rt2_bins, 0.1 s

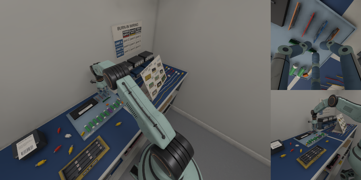R 636 -103 66, 0 0 -100, 3 -100 0, 21, tips 0 -19 147, 16 9 146, -16 9 146. Base. Camera 27 148 680, 47 -53 -70, -75 -66 0

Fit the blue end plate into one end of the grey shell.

0 129 128 128 128 128 128 217 128 128 128 128 128 128 128 128 128 128 128 128
